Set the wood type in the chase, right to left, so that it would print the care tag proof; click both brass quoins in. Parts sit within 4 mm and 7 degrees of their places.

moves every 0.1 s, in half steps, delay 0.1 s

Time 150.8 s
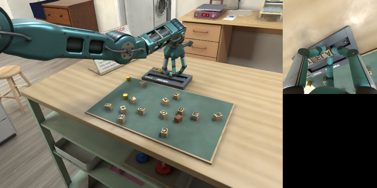C534 R533615464505600505495505400023t500478652i513507650m480512652e478556400

Rt500497500i504502500m497502500
Rt500496500i507504501m495503500
Ri507504502
Ri506504502m496502501
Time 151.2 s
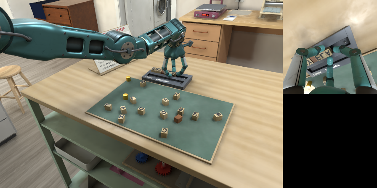C534 R533615464505600505495505400033t500474653i518510650m477513652e479556400

Rm497502501
Rm497502501
hold
hold
Rm498501501
hold
R500502500
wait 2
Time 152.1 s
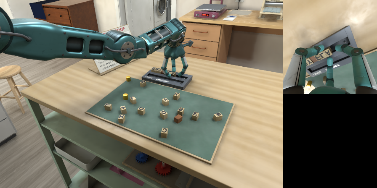C534 R533615464505600505495505400039t500473652i523513652m474515652e479556400

Rm498501502
R500492500e500492500
R500474500e500474500
R500456500m500500499e500460500
R500448500m503498499e500456500
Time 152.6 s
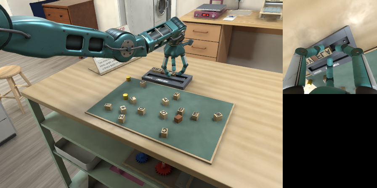C534 R533612464505600505495505400040t500473652i523513652m473516654e479554400

R499450498e500458500
R500454500e500456500
R500468500e500456500
R501484502
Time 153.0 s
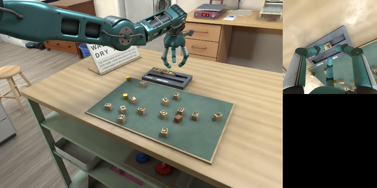C534 R533602463505600505495505400038t500473652i523513652m475514653e478544400

hold
R500500500m501500500
hold
hold
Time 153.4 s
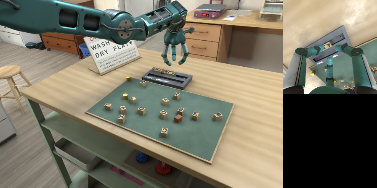C534 R533600464505600505495505400038t500473652i523513652m476514653e479541400

R490500492501490497500
R478500484500476493500
R469504477494452475500
R466508477487430458500
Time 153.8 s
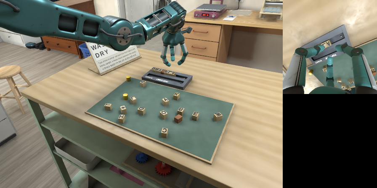C534 R531600462507600506504505400037t500473652i523513652m476514653e477547398

R459512474485416448500
R454510473482412443500
R450510466479412442500
R449510461478412443500
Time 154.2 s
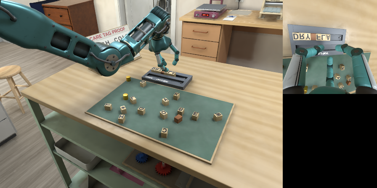C534 R523601456540591510556484419037t500473652i523513652m476514653e464565393

R448510460478412443500
R447510458476414444500
R446510456473416446500
R446508456471418447500
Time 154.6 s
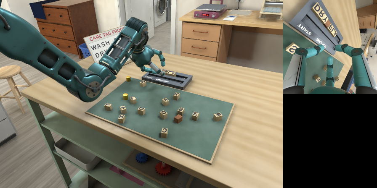C534 R512603448563572531578444471037t500473652i523513652m476514653e449580382

R449502457471420447500
R452498459469420448500
R452498462464420452500
R452502462461422454500
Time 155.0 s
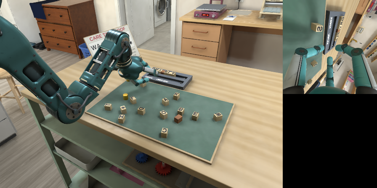C534 R501603439561556556550418528037t500473652i523513652m476514653e436588369

R452506462459422458500
R452508462455422463500
R451510465451422468500
R451512465449422469500
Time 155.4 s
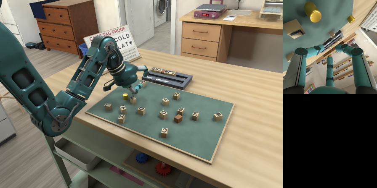C534 R490603431541559569495426567037t500473652i523513652m476514653e429591361

R452510466448420471500
R452508466449420476500
R452506469448420479500
R452506469448418479500
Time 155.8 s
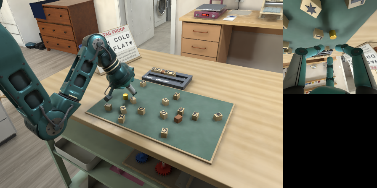C534 R479606423516579560439460569037t500473652i523513652m476514653e426592359

R452506466448416481500
R450508463447416484500
R454508461450418485500
R458508460454424487500
